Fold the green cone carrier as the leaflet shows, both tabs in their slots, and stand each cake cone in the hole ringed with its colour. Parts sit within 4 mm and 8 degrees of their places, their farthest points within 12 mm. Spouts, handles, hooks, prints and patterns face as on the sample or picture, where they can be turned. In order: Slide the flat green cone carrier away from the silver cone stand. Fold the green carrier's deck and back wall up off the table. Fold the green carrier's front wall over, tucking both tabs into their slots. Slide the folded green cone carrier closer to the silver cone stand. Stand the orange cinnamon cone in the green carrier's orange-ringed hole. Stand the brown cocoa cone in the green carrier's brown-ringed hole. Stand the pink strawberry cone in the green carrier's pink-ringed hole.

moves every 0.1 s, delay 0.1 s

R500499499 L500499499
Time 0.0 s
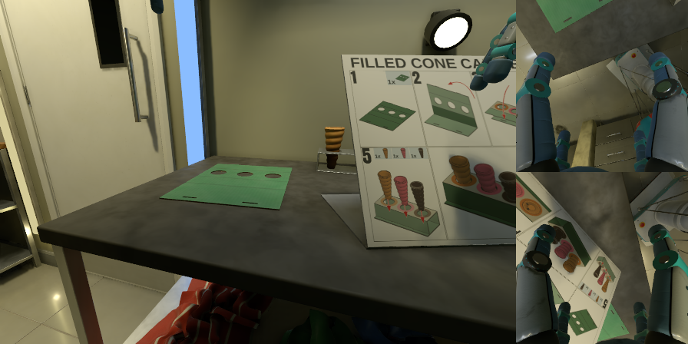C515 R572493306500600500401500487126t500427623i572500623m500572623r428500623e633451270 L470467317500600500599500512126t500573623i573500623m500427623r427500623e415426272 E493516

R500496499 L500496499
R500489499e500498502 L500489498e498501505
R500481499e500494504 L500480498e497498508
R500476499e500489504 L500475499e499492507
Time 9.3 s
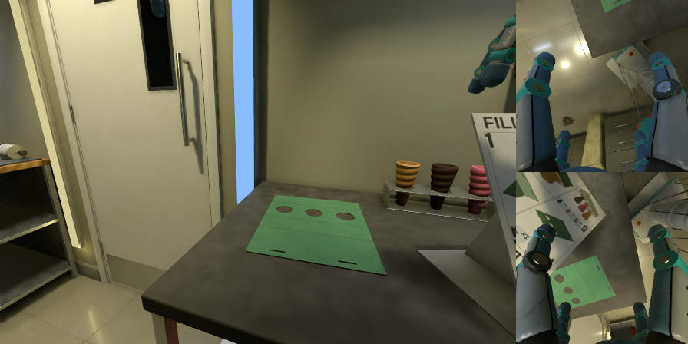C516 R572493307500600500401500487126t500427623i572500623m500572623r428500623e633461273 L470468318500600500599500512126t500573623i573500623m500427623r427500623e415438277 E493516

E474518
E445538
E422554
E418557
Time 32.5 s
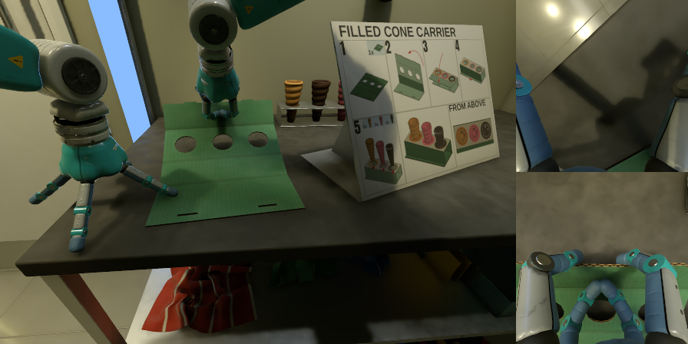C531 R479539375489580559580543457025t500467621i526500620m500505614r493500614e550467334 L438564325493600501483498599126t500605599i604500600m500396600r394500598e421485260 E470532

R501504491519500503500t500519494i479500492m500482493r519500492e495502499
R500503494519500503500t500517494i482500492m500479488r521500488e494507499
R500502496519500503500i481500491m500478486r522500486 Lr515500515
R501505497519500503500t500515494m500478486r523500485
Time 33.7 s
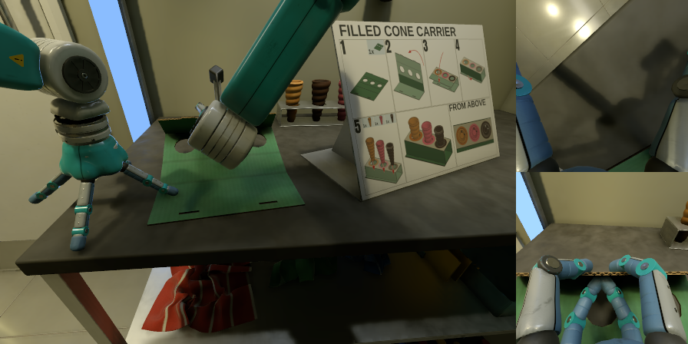C531 R480543368482528594573568494014t500477619i520500620m500504619r494500620e534472329 L438563325492600501482498598126t500605599i604500600m500396600r394500598e421485260 E470532

R499494510484500496500t500510496r523500482e509477503
R499493509483500496500 Lr517500517
R500493509483501496500
R500492509483501496500
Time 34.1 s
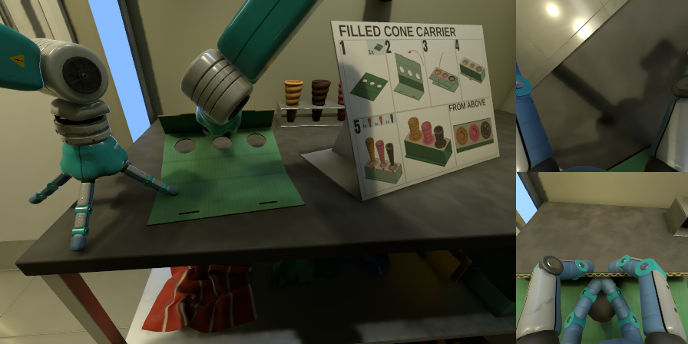C531 R480541370484552584576561477012t500479619i519500620m500504619r494500620e538463330 L438563325492600501482498598126t500605599i604500600m500396600r394500598e421485260 E470532

R500490509483500496500
R500488508482500496500
R500487508483500496500i484500491r522500483 Lr518500517
R500489507485500497500t500501500i492500496m500490493r511500492
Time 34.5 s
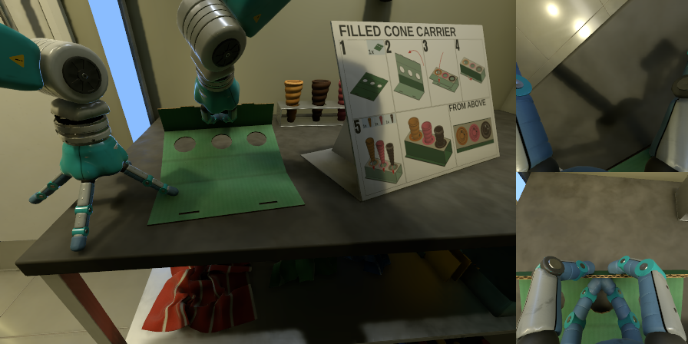C531 R479538371488574566579548462011t500480619i519500619m500504619r495500620e543456331 L438563325493600501482498598126t500605599i604500600m500396600r394500598e421485260 E470532

R500491507488500498500t500490503i508500501m500515502r486500501
R500495504490500498500t500482504i519500503m500532504r469500503
R500499500490500498500t500483504i522500504m500533505r469500504
R499502499488500497500i520500503
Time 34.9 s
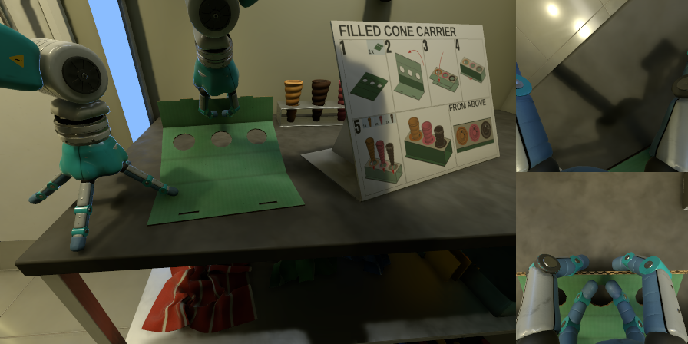C531 R480536371490586550581536453050t500465623i533500622m500528623r472500623e546453331 L438563325492600501483498598126t500605599i604500600m500396600r394500598e421485260 E470532

R499502499486500497500i508500501 Lr519500518
R498501500485500497500t500499500i501500500r495500500
R497501501484500497500
R496501503485500497500
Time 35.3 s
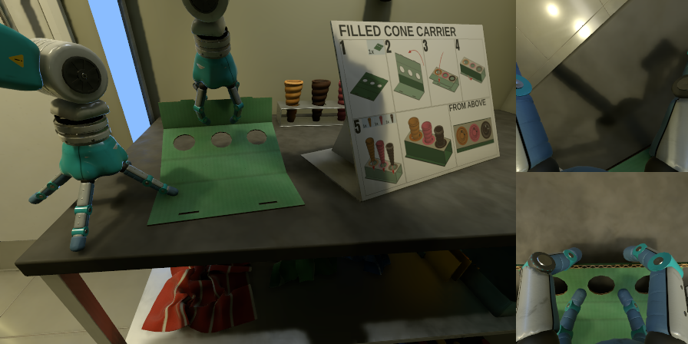C531 R479537371495595530582521446065t500460624i540500623m500539624r461500624e544458332 L438563325492600501483498598126t500605599i604500600m500396600r394500598e421485260 E470532

R496501504486500498500
R496500504488500498500i499500500 Lr520500518
R497500503491500498500
R498499502495499499500
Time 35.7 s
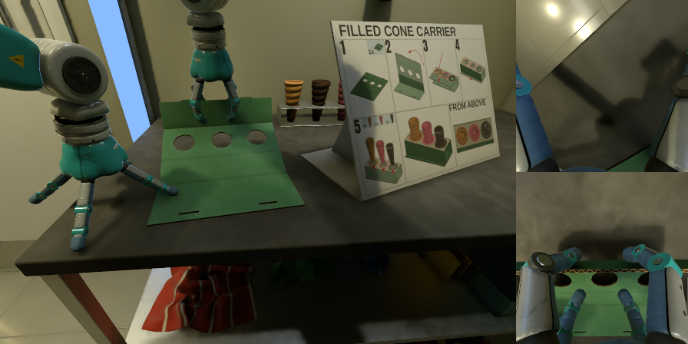C531 R477537372498599512582509444065t500461623i540500623m500539624r461500623e539464331 L438563325493600501483498598126t500605599i604500600m500396600r394500598e421485260 E470532

hold
Lr520500519
hold
R498501501499501500500 Lr521500519
R491504499496500499500
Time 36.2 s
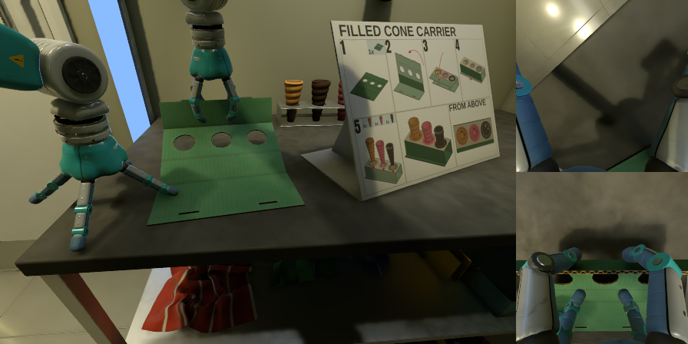C531 R477537372498599511583508444065t500461623i539500623m500539624r461500623e538464330 L438563325493600501483498598126t500605599i604500600m500396600r394500598e421485260 E470532

R484509496494499499500
R483514495493499499500
R486518496492500498500
R490516495496500499500 Lr521500519
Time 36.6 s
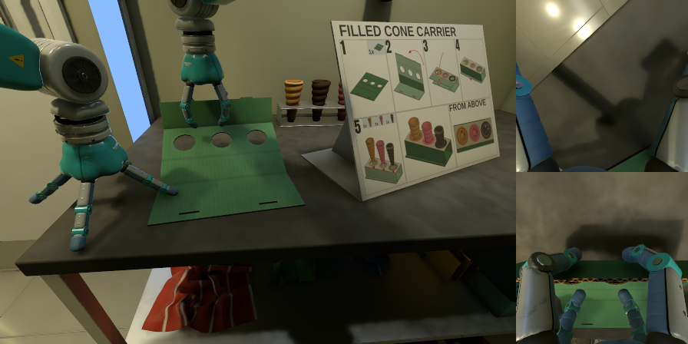C531 R472541370499600503583502444065t500461623i539500623m500539624r461500623e529471327 L438563325493600501483498598126t500605599i604500600m500396600r394500598e421485260 E470532

R495511493502500500500 Lr522500519
R501502491507500501500
R503493487511500502500 Lr522500520
R503487484514500503500e527461511 Le519509504
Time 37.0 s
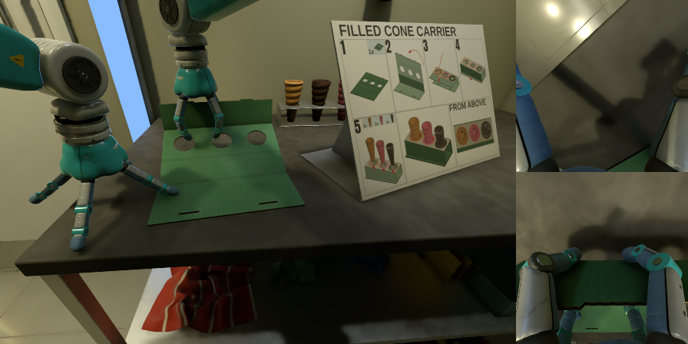C531 R470544366499600506583504444066t500460623i540500623m500539624r461500623e531469328 L438563325493600501483498598126t500605599i604500600m500396600r394500598e421485260 E470532

R503485482516500503500e520461505
R503486482517500503500e513464500
R503489484517500503500t500503499i497500499e507470497
R503492485517500503500
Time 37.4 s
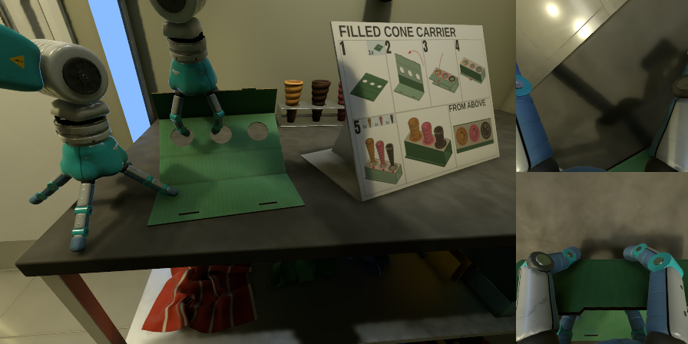C531 R471539361495596528582520447066t500459624i541500624m500539624r461500623e537456329 L438564325492600501483498598126t500605599i604500600m500396600r394500598e421485260 E470532

R502494486517500503500i496500499
R502496487517500503500t500504500
R502498487517500503500
R502500487517500503500i496500500
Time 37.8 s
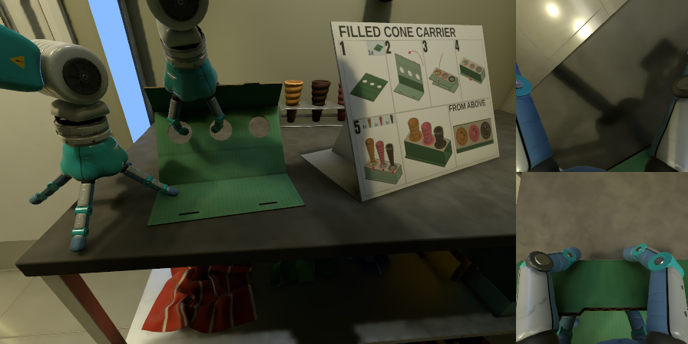C531 R472535355490583554581539455066t500460623i541500623m500539624r461500623e535446326 L438564325492600501483498598126t500605599i604500600m500396600r394500598e421485260 E470532

R502502487517500503500
R502505486517499503500i495500500
R502507484517499503500t500505500e477509491
R503509481516500503500t500506499i494500500 Lr523500520
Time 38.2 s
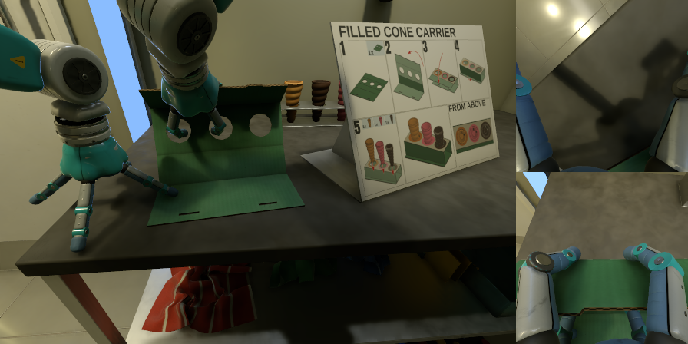C531 R473534352486568572578552466066t500459623i542500623m500539624r461500623e531447324 L438564325492600501483498598126t500605599i604500600m500396600r394500598e421485260 E470532

R504511477514500502500t500505499i493500499m500495499r505500499
R504513474510499501500t500510498i486500497m500487497r513500497
R505512473506499500500t500518496i476500494m500478493r521500494
R504508476t500521495i473500492m500477492r523500492
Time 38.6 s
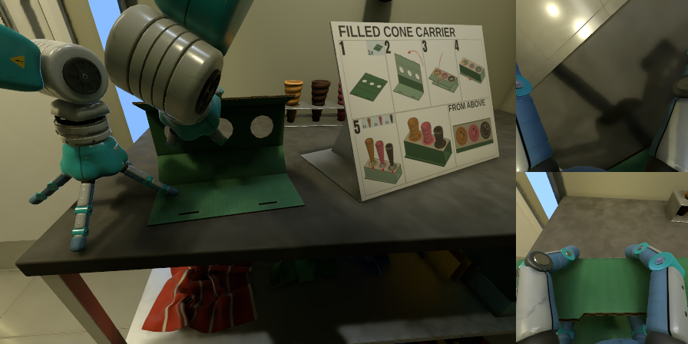C531 R474535343483549585575562479062t500458623i541500623m500534623r465500622e522451320 L438563325492600501482498598126t500605599i604500600m500396600r394500598e421485260 E470532

R505505476t500510498i489500498m500491498r509500498
R505504476t500507500i497500501m500497501r503500501
R504504477499500499500t500502502i501499503m500503504r497500504e489503492
R504505478498500499500t500501501i501499502m500503503r497500503
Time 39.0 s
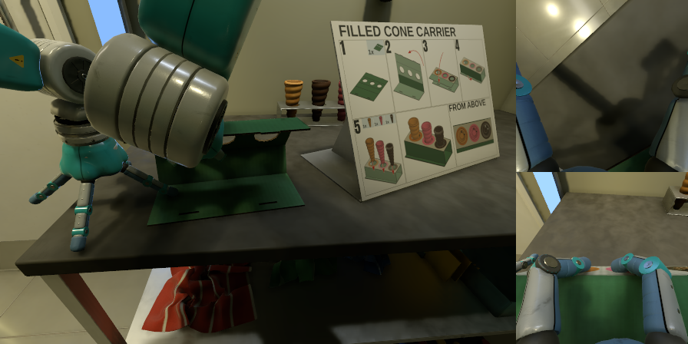C531 R477537332483548586576562481029t500475621i524500620m500517619r482500619e516454317 L438563325493600501483498598126t500605599i604500600m500396600r394500598e421485260 E470532

R504504481t500501501i500499501
R503502487496500499500t500501500i500499500m500502501
R500498500492501498500t500500501i500499500m500502501r498500501
R498494511488501498500i501499500m500503501r498500501
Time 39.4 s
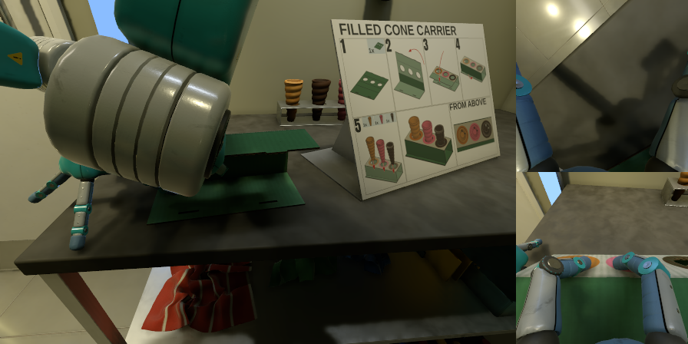C531 R478538325483550585577561479032t500474622i526500622m500520621r480500621e515454316 L438563325492600501483498598126t500605599i604500600m500396600r394500598e421484260 E470532

R497491517485500497500
R496489519483500497500i501500501m500502501r497500501
R496489519482500497500
R496490520482500497500t500500499r499500500
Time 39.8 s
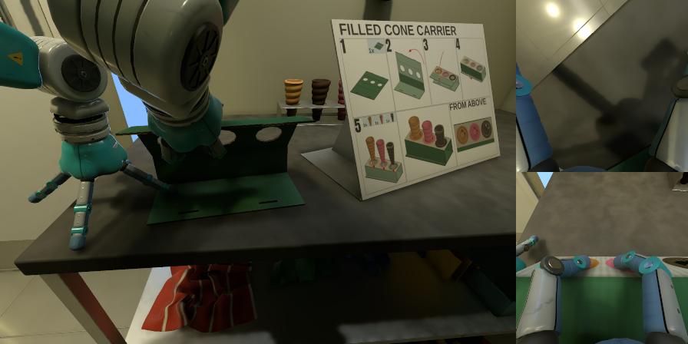C531 R477534331487570570579550465036t500473623i528500623m500523622r477500622e529445323 L438563325492600501483498598126t500605599i604500600m500396600r394500598e421484260 E470532

R496491520483500497500t500500499i499500500m500499500r501500500e523489507
R496493520483500496500t500499500i501500499m500500499r500500499
R496495520483499496500t500497500i503500499m500502499r499500499
R497497520483499497500t500496501i504500500m500504500r497500500
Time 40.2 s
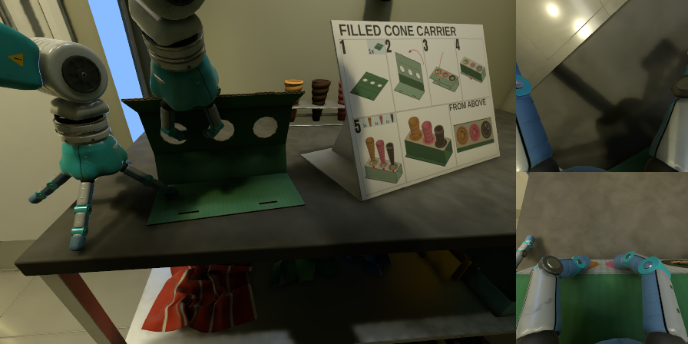C531 R475531339491587549581535453037t500472623i528500623m500522622r477500622e538443326 L438563325492600501483498598126t500605599i604500600m500396600r394500598e421484260 E470532

R497498520483500497500t500493500i507500500m500509500r492500500
R496496519483500497500t500485500i514500500m500517501r483500501
R497493517483500497500t500476499i522500500m500524501r476500501
R498484514484499497500t500481500i520500501m500522501r478500501
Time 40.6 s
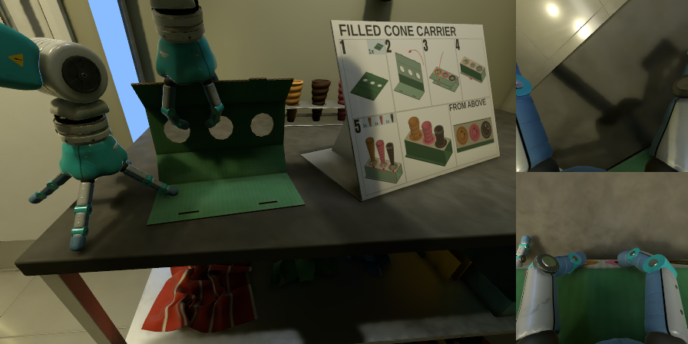C531 R474530346495596528582520447053t500464623i535500623m500531622r469500622e541446328 L438563325492600501483498598126t500605599i604500600m500396600r394500598e421484260 E470532

R498470509486499497500t500490500i514500500
R498462510488500497500t500498500i506500500
R496467520491500498500i500500499r497500500
R495479527493500499500i499500500
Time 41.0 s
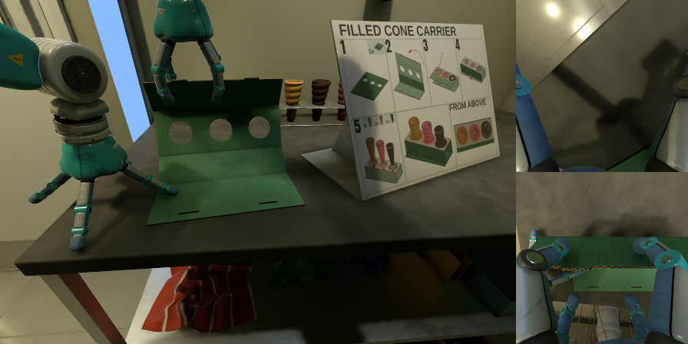C531 R473517352499600506583504444092t500446623i554500623m500552623r448500623e540448328 L438563325492600501483498598126t500605599i604500600m500396600r394500598e421484260 E470532

R495490525496500499500m500501500r499500500
R496495518
R498498509500500500500
hold
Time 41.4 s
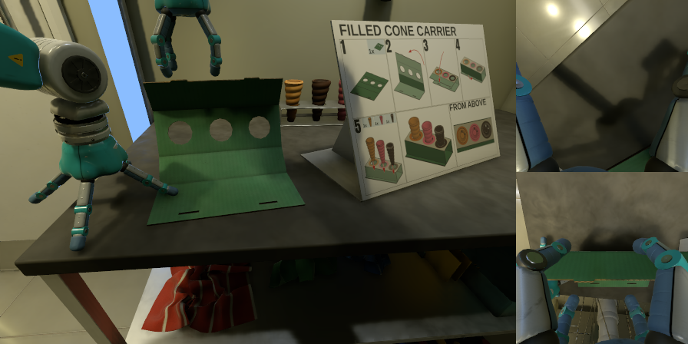C531 R471513360500600500583500444093t500447623i553500623m500553623r447500623e535451327 L438563325493600501483498598126t500605599i604500600m500396600r394500598e421484260 E470532

hold
hold
R498502511498500500500t500501500i499500500m500499500r501500500
R497504520496500499500
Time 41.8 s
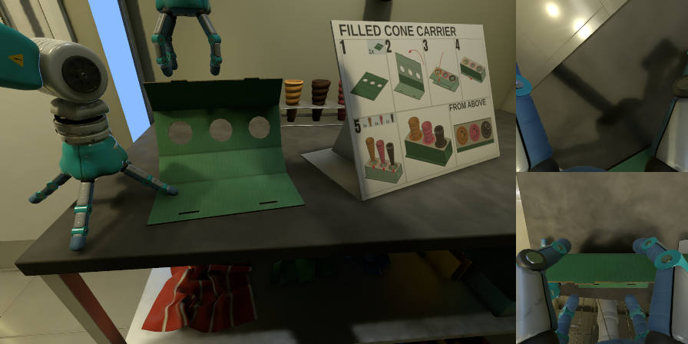C531 R471513361500600500583500444093t500447623i553500623m500553623r447500623e535451327 L438563325492600501483498598126t500605599i604500600m500396600r394500598e421484260 E470532

R497511520495500499500 Lr523500520
R497515515496500499500
R500511505
R501505495
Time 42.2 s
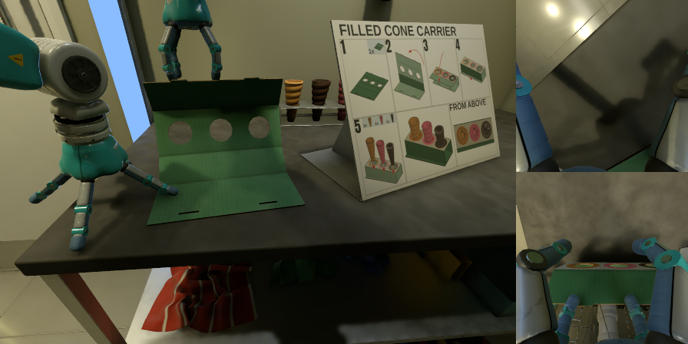C531 R470518368501600493583495444091t500447623i553500623m500552623r448500623e523462323 L438563325493600501483498598126t500605599i604500600m500396600r394500598e421484260 E470532

R503499489
R503496485502501500500
R503495481
R504497478502500501500
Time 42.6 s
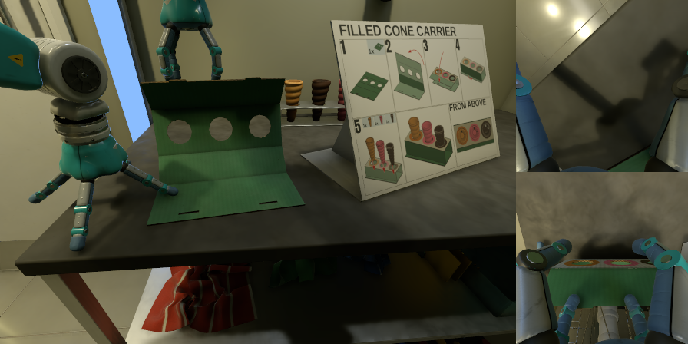C531 R471517361501600496583496444091t500447623i553500623m500552623r448500623e532455327 L438563325493600501483498598126t500605599i604500600m500396600r394500598e421484260 E470532

R505498474503500501500e524479504
R506500471503500501500
R506504469503500501500m500501500 Lr523500520
R505508470503500500500 Lr523500521
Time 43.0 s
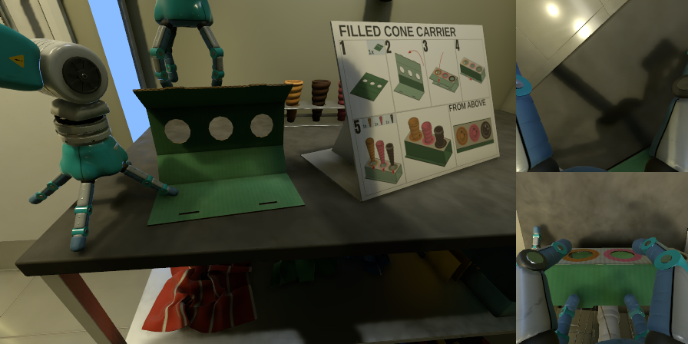C531 R473517350500600500583500444091t500447623i553500623m500551623r448500623e540449328 L438563325492600501483498598126t500605599i604500600m500396600r394500598e421485260 E470532

R505512472504500500500
R505515473504500501500
R504518475504500501500m500501500
R504522477504500501500
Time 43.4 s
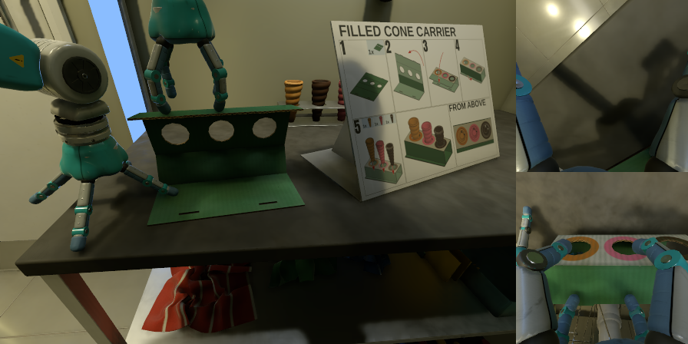C531 R476524336499600507582505444091t500447623i553500623m500552623r448500623e544445328 L438563325492600501483498598126t500605599i604500600m500396600r394500598e421485260 E470532

R503525481504500501500
R502527485504500501500r499500500 Lr524500521
R501525490502500500500 Lr524500521
R501521495 Lr524500521
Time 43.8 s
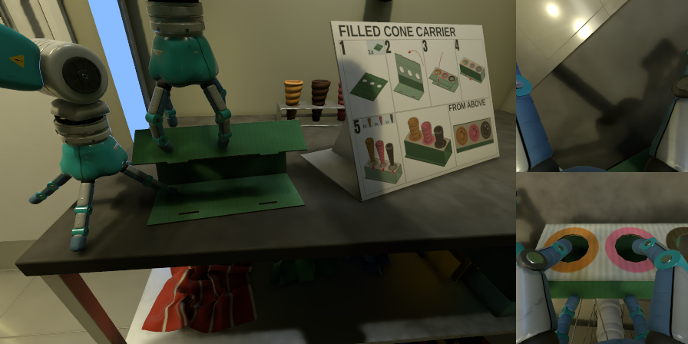C531 R477534329497599512583509444092t500447623i553500623m500553623r448500623e542447329 L438563325492600501482498598126t500605599i604500600m500396600r394500598e421485260 E470532

R500512500 Lr524500521
Lr524500521
Lr524500521
Rm500499500 Lr524500521
R500502502499500500500t500504500i496500500m500496500r505500500 Lr524500521
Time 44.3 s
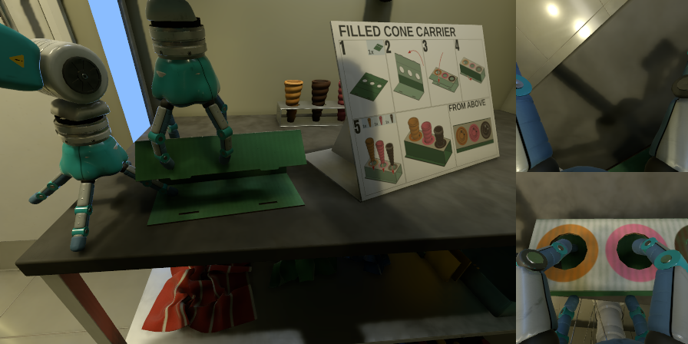C531 R478537328497599512582509444092t500447623i553500623m500553623r447500623e542449329 L438563325492600501482498598126t500605599i604500600m500396600r394500598e421485260 E470532

R501505500t500505500i495500500m500495500 Lr524500521
R501508499498500499500i495500500m500495500r505500500 Lr524500521
R501512500497499499500i496500500m500494500r505500500 Lr524500521
R500516501496499499500t500501500 Lr524500521
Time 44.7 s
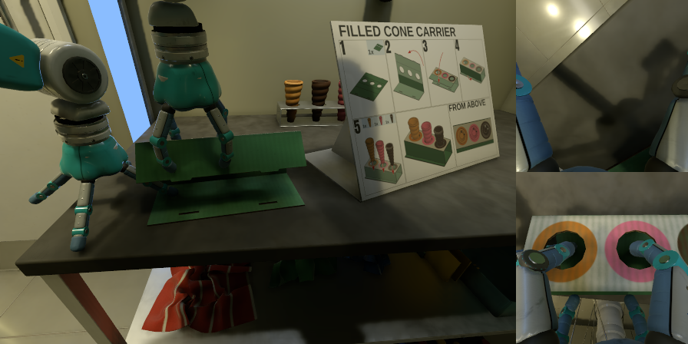C531 R478540327498600509583507444085t500452623i548500623m500550623r450500623e542451330 L438563325492600501482498598126t500605599i604500600m500396600r394500598e421485260 E470532

R499516503496500499500t500501500m500499500r501500500 Lr524500521
R499513504497500499500i494500500m500493500r507500500 Lr524500521
R499508504t500503500i491500499m500489500r510500500 Lr524500521
Rt500505500i489500499m500488500r512500500 Lr524500521
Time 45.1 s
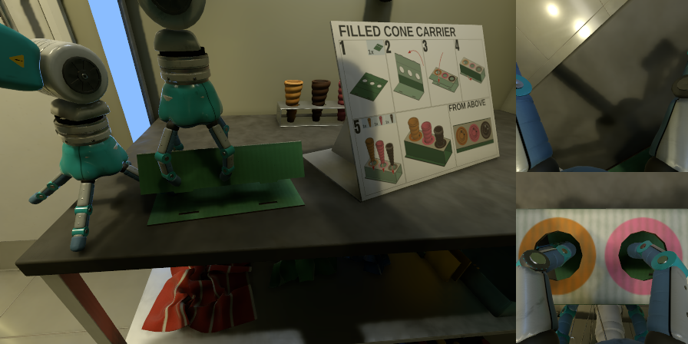C531 R478546327499600503583502444081t500453623i544500623m500548623r453500623e541456330 L438563325492600501483498598126t500605599i604500600m500396600r394500598e421485260 E470532

Rt500501500i504500500m500500501r500500501 Lr524500521
Rt500499500r496500500 Lr524500521
Rm500505500 Lr524500521
Rm500504500r496500500 Lr524500521
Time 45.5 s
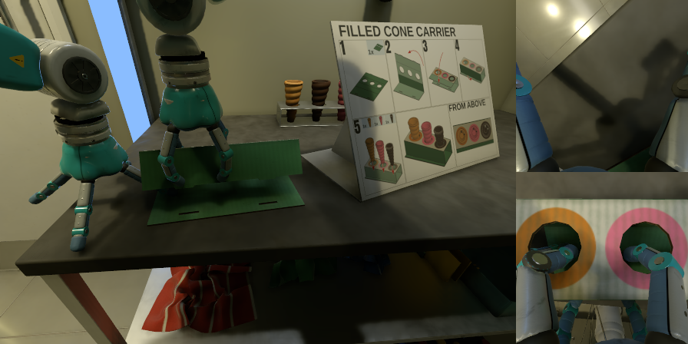C531 R478546327499600504583503444076t500455623i543500623m500544623r456500623e541456330 L438563325492600501482498598126t500605599i604500600m500396600r394500598e421485260 E470532

Rr498500500 Lr524500521
Lr524500521
Lr524500521
Ri499500500 Lr524500521
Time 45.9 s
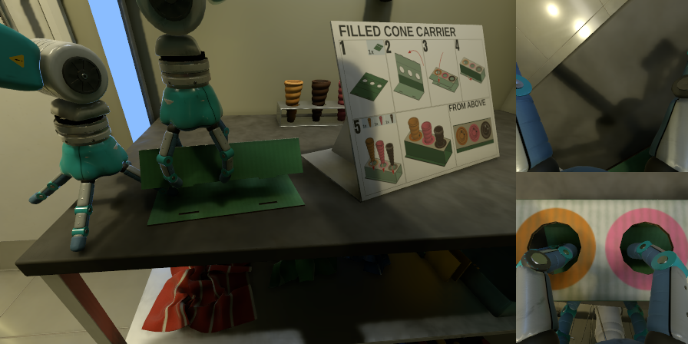C531 R478546327499600504583503444080t500454623i546500623m500548623r452500623e541456330 L438563325492600501483498598126t500605599i604500600m500396600r394500598e421485260 E470532

R500500501t500507499i490500499m500491499r510500499 Lr524500521
Rm500490499 Lr524500521
R500499501502501501500t500507499i491500499m500490499r511500499 Lr524500521
R500498501504501501500t500496501i505500501m500501501r500500501e496491497 Lr524500521
R500498500507500501500 Lr524500521
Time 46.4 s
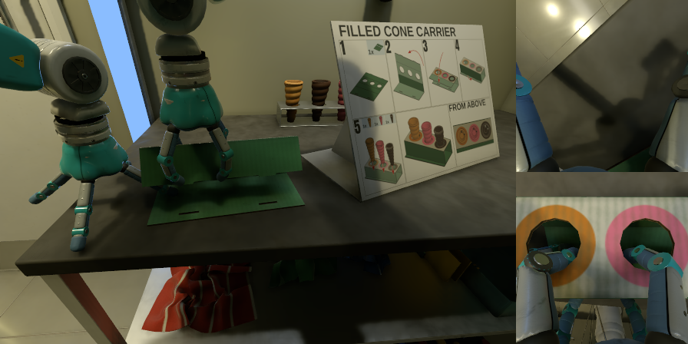C531 R478546327499600506582504444067t500460622i537500622m500541623r458500622e540454330 L438563325492600501483498598126t500605599i604500600m500396600r394500598e421484260 E470532

R500498499511500502500t500495501m500504501r498500501
R500499496514500503500t500497500m500503500
R500499495516500503500t500499500
R500501494517500503500i498500500m500499500r501500500
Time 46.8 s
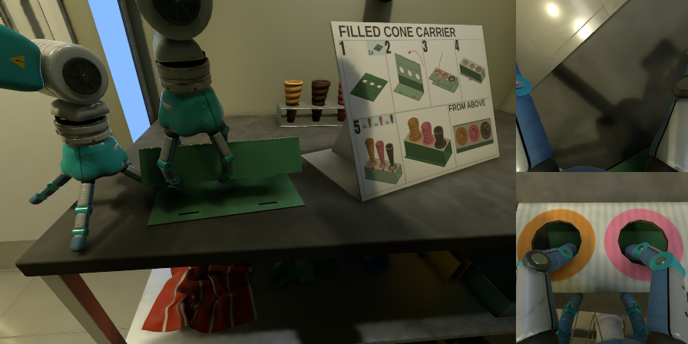C531 R478545326495597523582517446078t500453623i544500623m500545624r455500623e536449327 L438564325492600501483498598126t500605599i604500600m500396600r394500598e421485260 E470532

R501504492517500503500t500508499i488500498m500488498r512500498
R501506491517500503500t500517497i477500495m500476495r524500495
R501506492517500503500t500525494i469500490m500467489r534500490
R501507492516500503500t500516497i484500496m500477494r521500495
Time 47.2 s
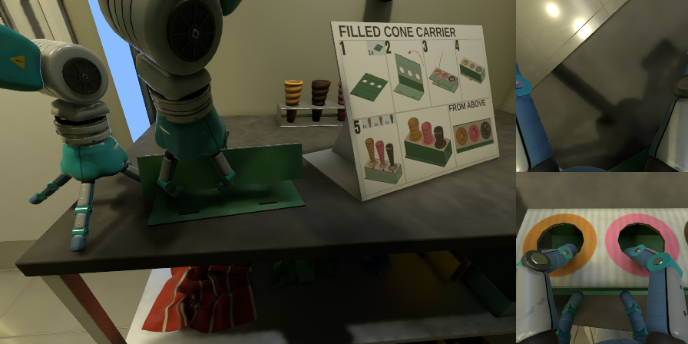C531 R479547323491590544581532451070t500457623i536500622m500541623r460500622e530448324 L438564325492600501483498598126t500605599i604500600m500396600r394500598e421485260 E470532

R501507492517500503500t500504500i497500500m500499500r499500501
R501507491517500503500t500497501i505499502m501512504r486499504 Lr524500521
R501507492517500503500t500496502i507498502m501517505r488500504e471517483 Lr524500521
R501507493515500503500t500496501i506498501m501513503r491500502
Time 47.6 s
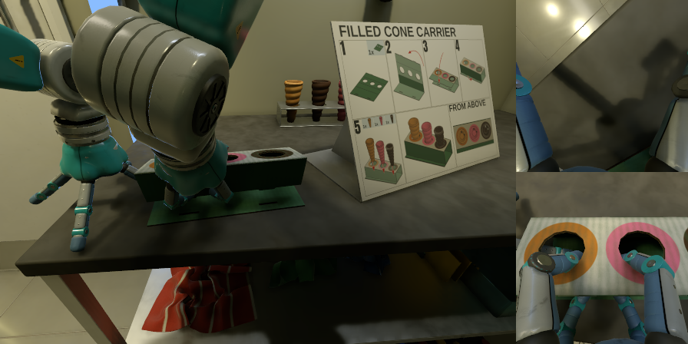C531 R479550320487576564579546461050t500464622i530500622m500527620r472500621e520454319 L438564325493600501483498598126t500605599i604500600m500396600r394500598e421485260 E470532

R501505494512500502500t500496500i506498500m501508501r494500501
R500503497507500501500t500497500i504498500m500503500r494500501
Rt500498500i503498500
Rt500499500i503499500m500501500r497500500
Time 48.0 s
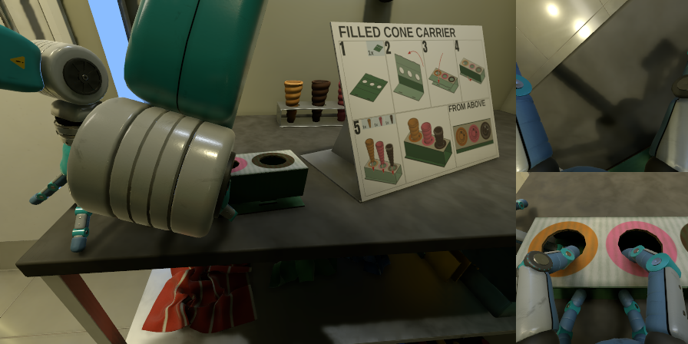C531 R480552318484563576578555470070t500457623i539500623m500540623r460500623e512460314 L438564325492600501483498598126t500605599i604500600m500396600r394500598e421485260 E470532

Rt500499500i502499500m500502500r498500500
Ri502499500m500502500r498500500
Ri501499500r498500500
R501500501m500501500
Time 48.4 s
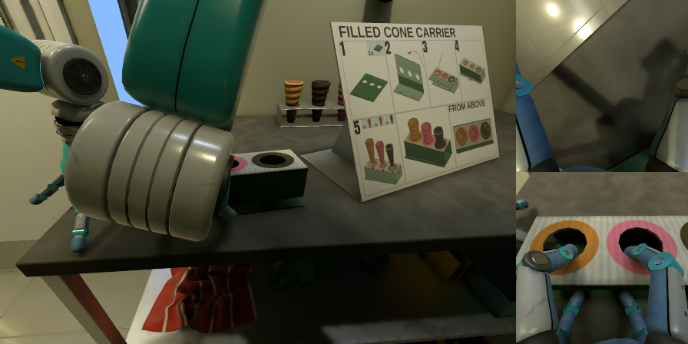C531 R480552318485563576578555470073t500455623i541500623m500542623r458500623e512460314 L438564325492600501483498598126t500605599i604500600m500396600r394500598e421485260 E470532

hold
Rt500499500
hold
hold
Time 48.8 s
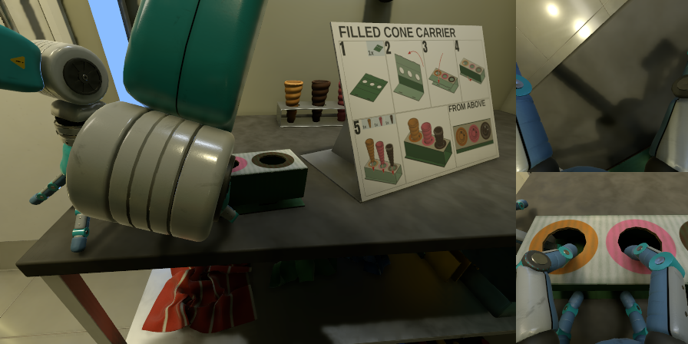C531 R480552318485563576578555469076t500454623i542500623m500543623r457500623e512460314 L438564325492600501483498598126t500605599i604500600m500396600r394500598e421485260 E470532

Rt500503500i497499500m500497500r503500500
R500500501499500499500t500506499i492499499m500493499r507500499
R501499500494500498500t500506499i492499499r508500499
R501498499490500498500t500506499i494499499
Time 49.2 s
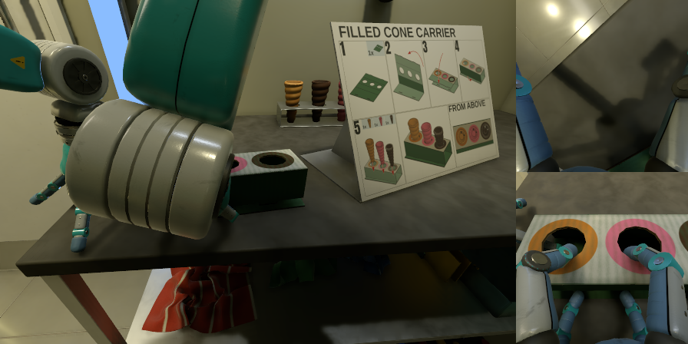C531 R480552318486566573578553467070t500456623i539500623m500540622r460500622e513459315 L438564325493600501483498598126t500605599i604500600m500396600r394500598e421485260 E470532

R500497499490500498500t500505500m500496500r503500500
R500498500493500499500t500503500i498499500m500499501r501500500
R499499502498500500500i499499500m500501501r499500500 Lr524500521
R499500505502500500500t500502500i499499500
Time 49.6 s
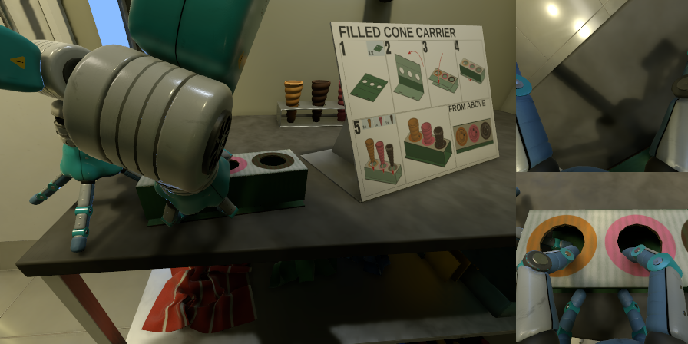C531 R480551318487574566579548462068t500457623i539500623m500539623r461500622e517456318 L438564325492600501483498598126t500605599i604500600m500396600r394500598e421485260 E470532

R499501507504500500500t500501500i499499500
R499502507504500501500i500499500m500501500
R499502505503500501500i500499500r499500501 Lr525500521
R499502504502500500500m501501500
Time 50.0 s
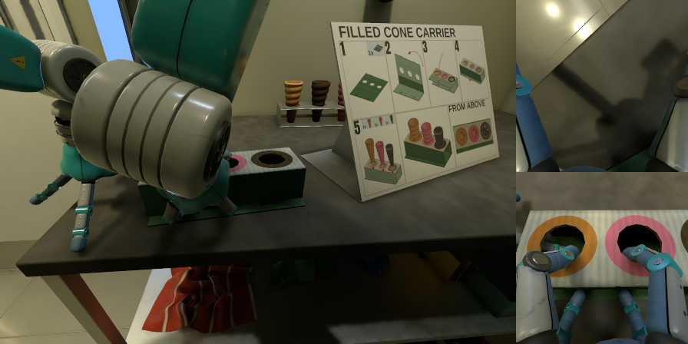C531 R480552320487571570579550464069t500457623i539500623m500540623r460500623e516458317 L438564325492600501483498598126t500605599i604500600m500396600r394500598e421485260 E470532

Rt500501500
hold
hold
R500500500
R500501499499500500500
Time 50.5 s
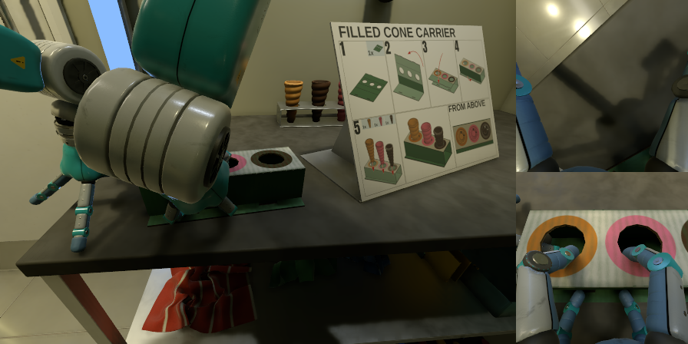C531 R479552320487570570579550465070t500457623i540500623m500540623r459500623e516458317 L438564325492600501483498598126t500605599i604500600m500396600r394500598e421485260 E470532

hold
R500501500499500500500t500501500
R500502500
R500503501
